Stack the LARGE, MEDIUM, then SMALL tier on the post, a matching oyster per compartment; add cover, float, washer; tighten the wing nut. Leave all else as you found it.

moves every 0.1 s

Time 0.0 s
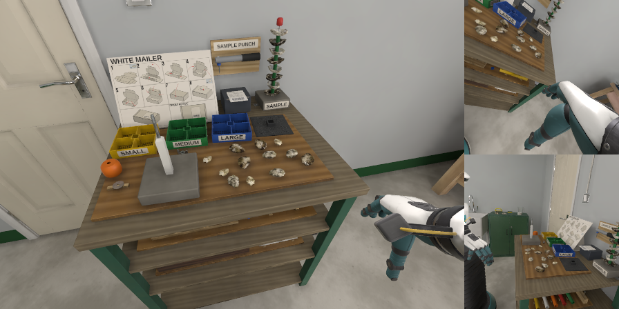C541 R566595299500600500515500599096t515488623i521606624m504606625r487607622l472604602e614594238 E509532

R498498500
E490505
E465519
E432536
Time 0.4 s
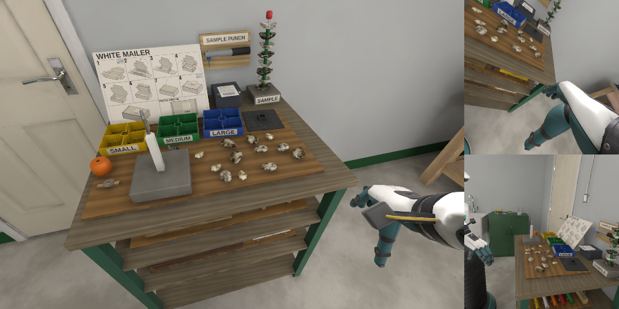C543 R561594304500600500508500600096t515488623i521606624m504606625r487607622l472604602e612593247 E504534

E404551
E393557
E404551
E434535
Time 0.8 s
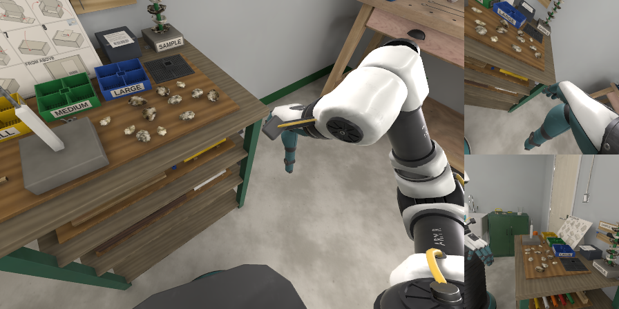C554 R529590324500600500471500596096t515488623i521606624m504606625r487607622l472604602e598589289 E483545

hold
hold
hold
hold
hold
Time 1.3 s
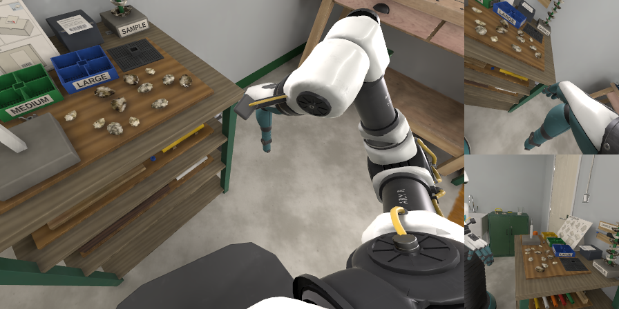C557 R518589328500600500460500592096t515488623i521606624m504606625r487607622l472604602e590589301 E476549

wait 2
R499496498
R500491498e504491497
R499485498501500500500e503486495
R499479499e502481493
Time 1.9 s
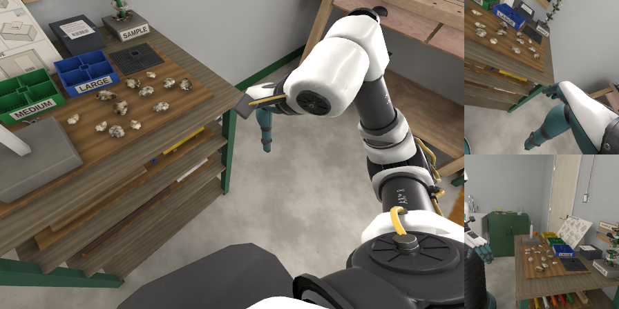C557 R517589329500600501460499592096t515488623i521606624m504606625r487607622l472604602e589590302 E476549

R499475498e500479493
R499471498e498477495
R499467499e496475498
R499470499e497476497
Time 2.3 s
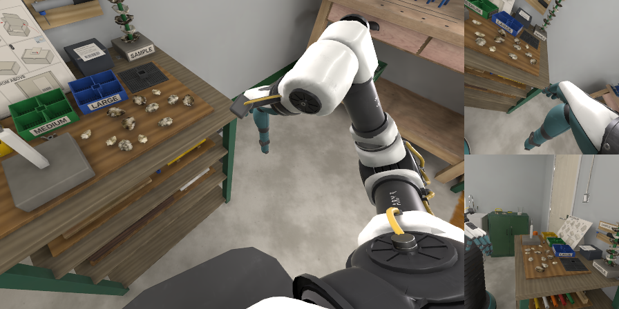C554 R515589333500600501460499591096t515488623i521606624m504606625r487607622l472604602e585593306 E476549

R499473499e499477495
R498475499e501478494
R499474499e501477494
R499475499e501477494
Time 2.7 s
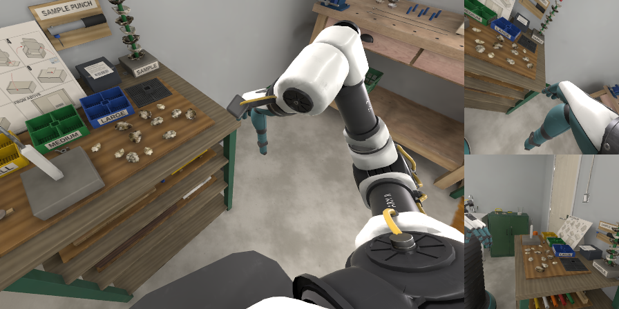C553 R513590337500600501460499591096t515488623i521606624m504606625r487607622l472604602e582594308 E476549

R499476499e502477494
R498475499e502477494
R498475499e502476494
R499473499e501474496
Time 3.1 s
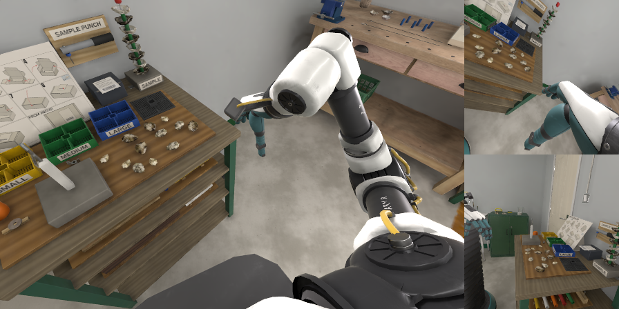C551 R512591340500600501459499591096t515488623i521606624m504606625r487607622l472604602e579597310 E476549

R499475499e503476495
R499476499e503476496
R498476499e503476496
R498475499e502476496
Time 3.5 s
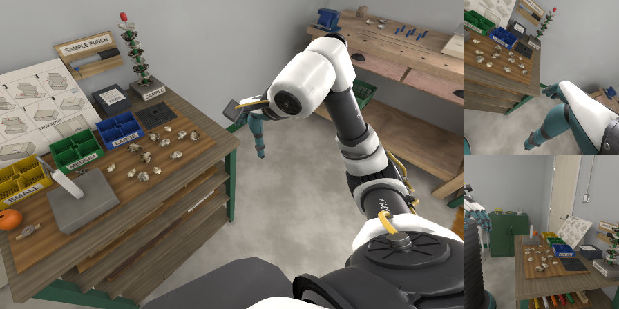C550 R511591342500600501459499591096t515488623i521606624m504606625r487607622l472604602e578597311 E476549

R499475499e503475496
R499477499e504476496
R499478499e504477496
R498477499e503477497
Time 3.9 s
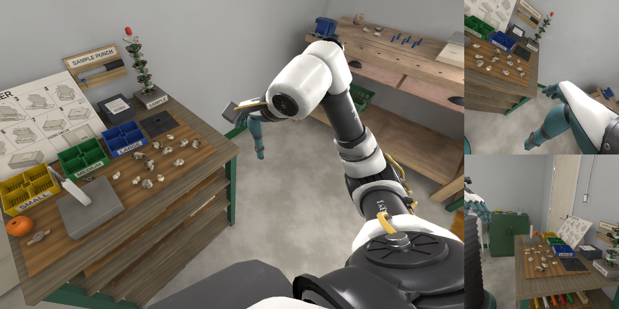C550 R510592343500600501459499591096t515488623i521606624m504606625r487607622l472604602e577599311 E476549

R498478499e504477496
R498482499e506478494
R499488499e507484494
R499494499e506491496
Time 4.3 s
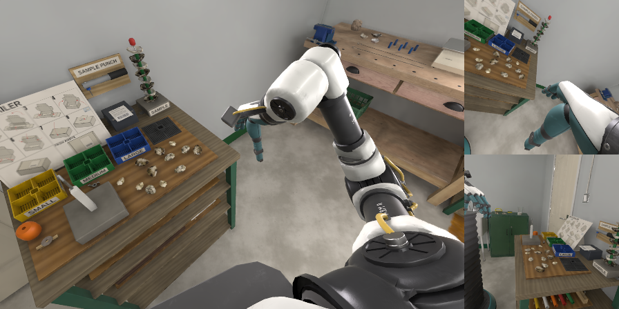C549 R510594344500600501459499591096t515488623i521606624m504606625r487607622l472604602e577599311 E476549

hold
hold
hold
hold
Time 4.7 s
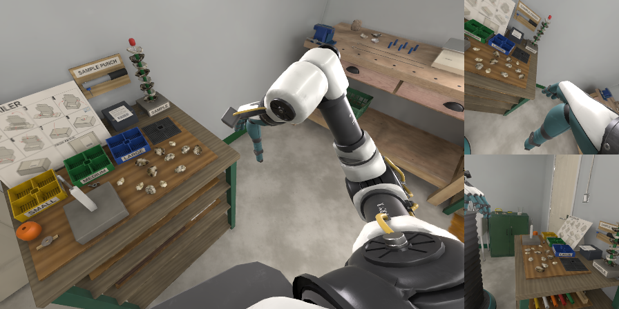C549 R510594344500600501459499591096t515488623i521606624m504606625r487607622l472604602e577599310 E476549

hold
R485492498497501510500
R470486497493503521500
R456477497488506534500
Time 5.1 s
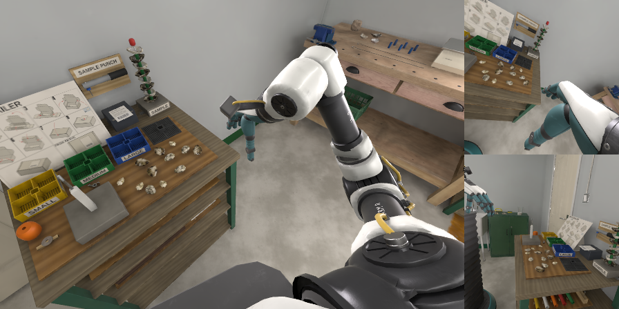C549 R503591343483598495462498592096t515488623i521606624m504606625r487607622l472604602e575599311 E476549

R450470498483508542500
R452462498479509546500
R457457499475509547500
R466452501473509546500
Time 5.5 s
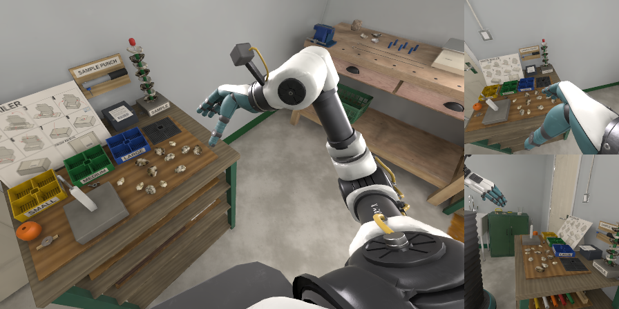C549 R483576342430568476472505596096t515488623i521606624m504606625r487607622l472604602e574601311 E476549

R474448504470509545500
R483446509469508543500
R490445513467507542500
R498446518466506541500
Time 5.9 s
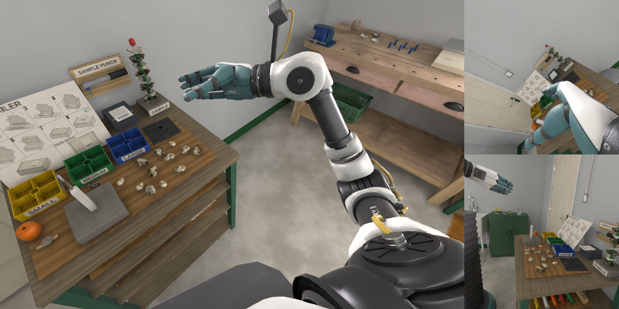C549 R477554346405508468472530591096t515488623i521606624m504606625r487607622l472604602e573602310 E476549

R506448522465505540500
R514451528464505540500
R520454532464504540500
R526459536464503540500
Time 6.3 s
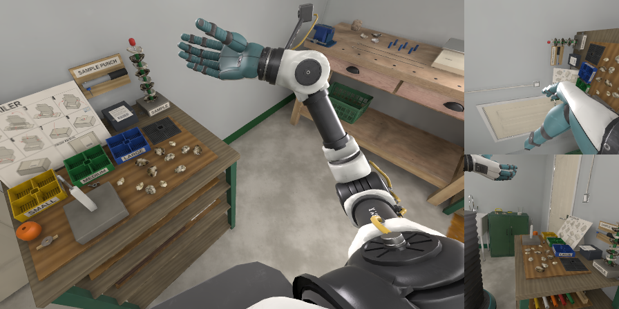C549 R482536356413455481458549576096t515488623i521606624m504606625r487607622l472604602e573604309 E476549

R531465539464502539500
R537472543464501540500
R541479545465501540500
R545487547465500540500
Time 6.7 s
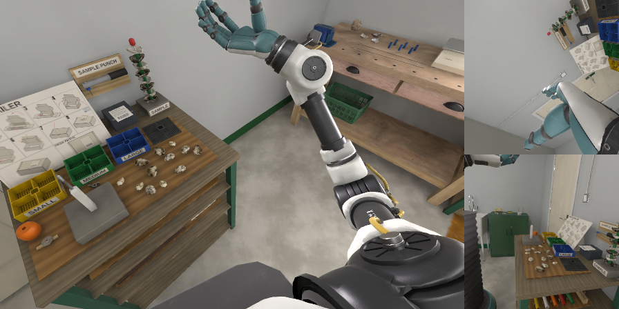C549 R499523376453414519429549550096t515488623i521606624m504606625r487607622l472604602e572605308 E476549

R547494548466500541500
R550503549467500542500
R551511548468500542500
R548517543471500539500
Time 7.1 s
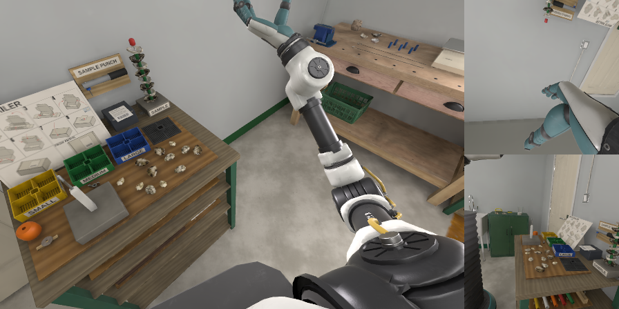C549 R520525396501418557408522533096t515488623i521606624m504606625r487607622l472604602e571607307 E476549

R544521537474501536500
R535520529480502530500
R523514518487502520500e504498499
R512508509492501512500e505498500
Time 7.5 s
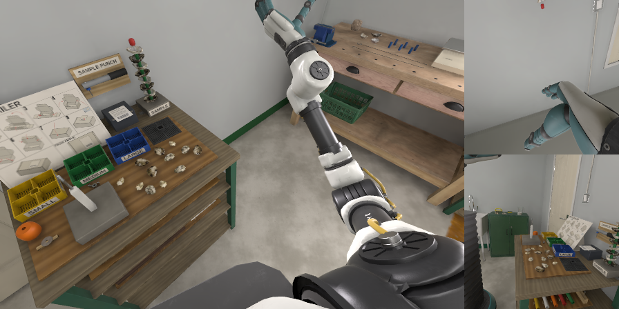C549 R533533407526438574405498531096t515488623i521606624m504606625r487607622l472604602e571607306 E476549

R508505505495501508500e505497499
R508504504496501508500e496502498
R507504504495501508500e487509500
R505505504495500507500e487508499
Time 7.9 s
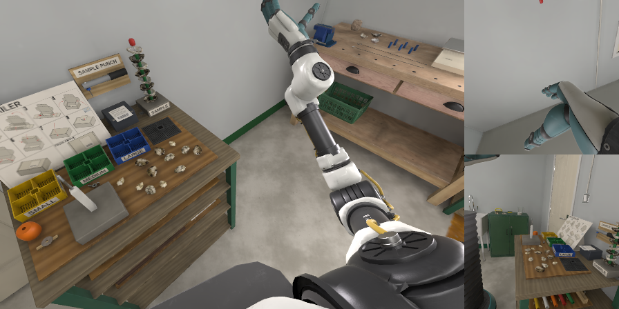C549 R538537410534447578406488533096t515488623i521606624m504606625r487607622l472604602e570608306 E476549

R505505505495500507500
R506505505495501507500
R508505505495501508500
R508505505495501508500
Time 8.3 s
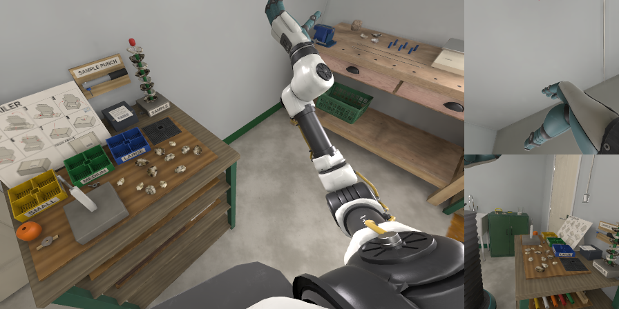C549 R542541413539456581408482534096t515488623i521606624m504606625r487607622l472604602e568609305 E476549

R511510508494501511500
R523526515487503523500
R535544522481505534500
R541556522478508541500
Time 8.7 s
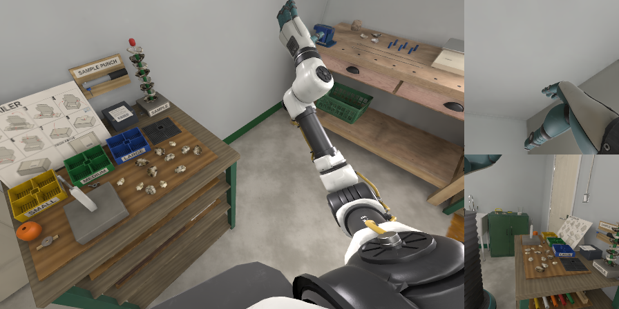C549 R552554420552486584419460544096t515488623i521606624m504606625r487607622l472604602e569609305 E476549

R541562518478510543500
R537566512479512543500
R534569507480513542500
R530571501480515541500
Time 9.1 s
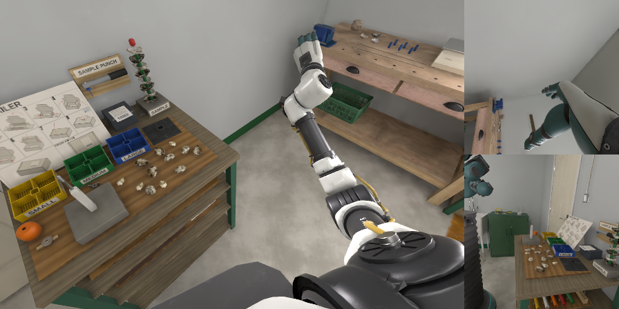C549 R567582425557540572457440567096t515488623i521606624m504606625r487607622l472604602e568610304 E476549

R528573495480518540500
R524574489481521539500
R520574484481523538500
R516574478481525537500
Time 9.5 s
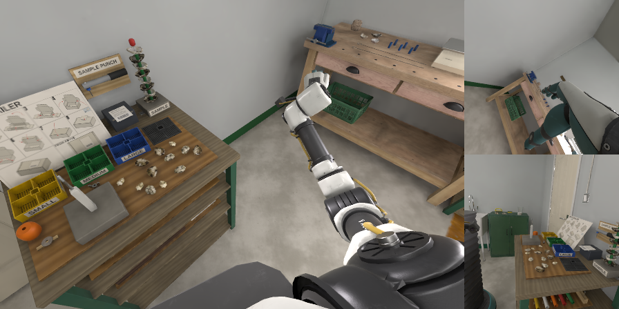C549 R575609421543577547502447585096t515488623i521606624m504606625r487607622l472604602e567612303 E476549

R513573472481528535500
R509571465481530533500
R506566462481531530500
R503554464483527524500
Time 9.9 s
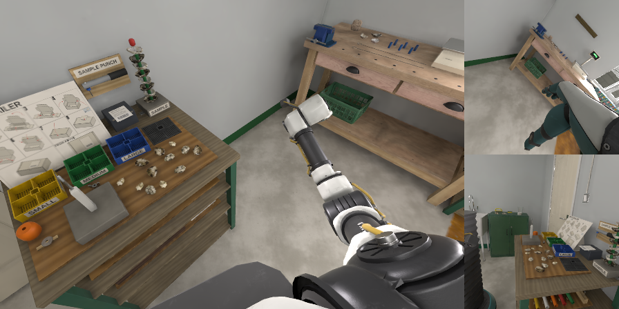C549 R578641406510599510556486582096t515488623i521606624m504606625r487607622l472604602e567613302 E476549

R500537472487521516500
R499518484492512508500
hold
hold
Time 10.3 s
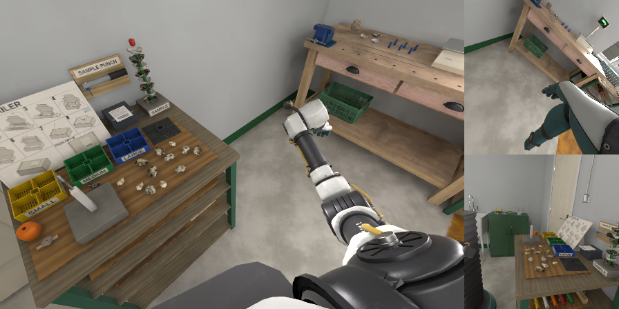C549 R577649400500600499569500573096t515488623i521606624m504606625r487607622l472604602e566613302 E476549

hold
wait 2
R499496498
hold
hold
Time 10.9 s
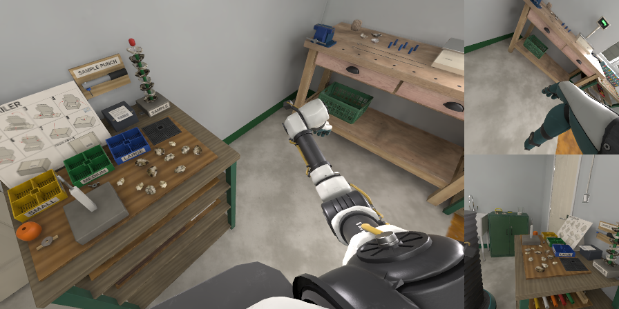C549 R577648400500600499568500573096t515488623i521606624m504606625r487607622l472604602e566613302 E476549

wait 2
Rr500499500
Ri501500500m501500500r500480501l501492504
Ri502500500m502500500r501448487l503463506
Rr502437457l507439486
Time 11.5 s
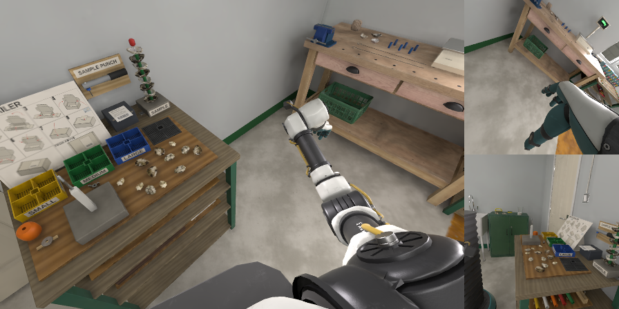C549 R577648400500600499568500573096t515488623i522605624m505606625r488569617l473581609e566613302 E476549

Ri502500500r502457447l506445457
Rr502485460l504473453
Rr501498486l501496471
Rr500500498l500501491
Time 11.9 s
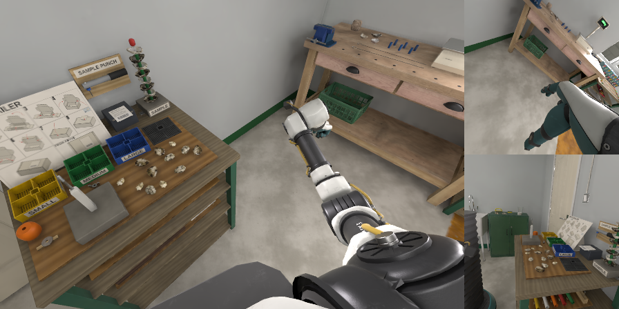C549 R577648400500600499568500573096t515488623i524605624m506606625r490540569l478539563e566613302 E476549

R500500499r500500497l501500497
R500509499501499501500r500500498
R501517499r500500498l500500499
R501516499r500500499
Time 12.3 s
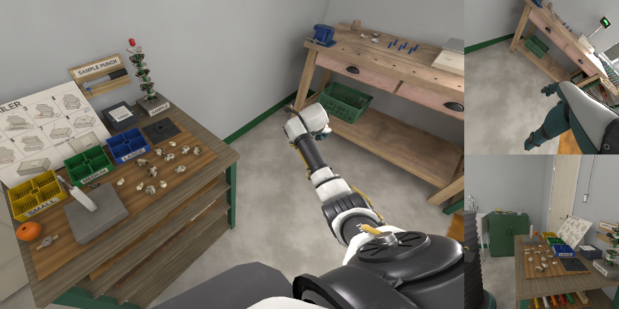C549 R578653400500600500568500574096t515488623i524605624m506606625r490540567l479539560e566614301 E476549

hold
hold
hold
hold
B500498504
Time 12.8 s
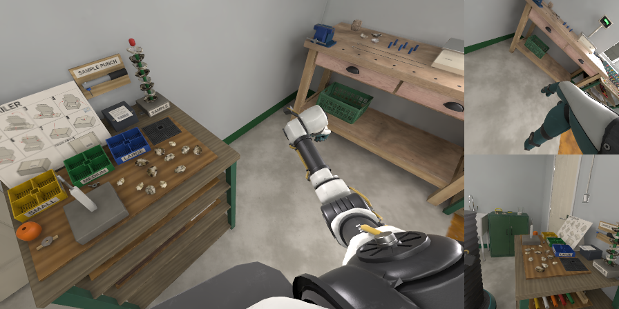C549 R578654400500600500568500574096t515488623i524605624m506606625r490540567l479539560e566614301 E476549

B499495510
B499492519
B498489526
B498485534
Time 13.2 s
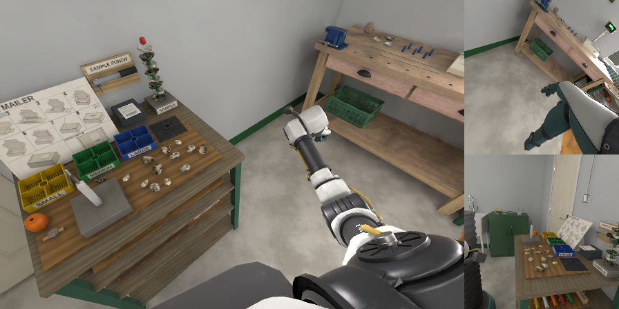C549 R578654400500600500568500574096t515488623i524605624m506606625r490540567l479539560e566614300 E476549

B497482541
B497479548
B497476553
B497473559
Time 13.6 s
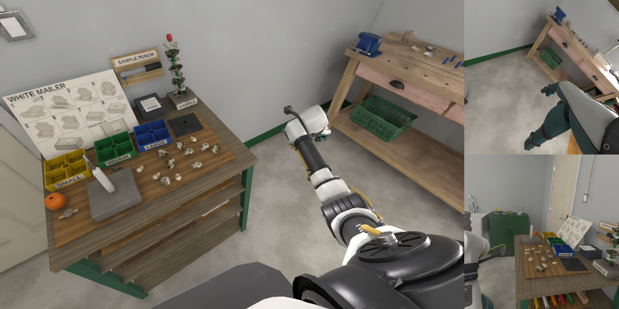C549 R578654400500600500568500574096t515488623i524605624m506606625r490540567l479539560e566614299 E476549

B497471565
B497469571
B497467576
B497466579
